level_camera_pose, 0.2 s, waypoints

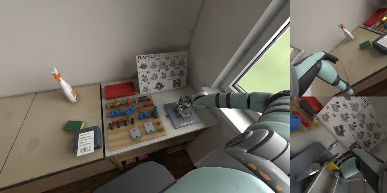R 289 620 456, 0 100 -2, -23 1 97, 14, tips 13 26 105, 18 53 106, 3 53 105. L -486 355 -2, 0 100 0, 46 -1 -89, 81, tips 13 10 103, 18 -89 104, 3 -90 105. Base. Head -27 44. Camera 1386, 4 76 65, 100 -5 0
R572655364500600498477501597014t500500500i500500500m500500500 L379589249500600500546499411081t500500500i500500500m500500500 B500500500 E500500

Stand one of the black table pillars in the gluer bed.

R572650364500600498477501597014i500501499 L379589250
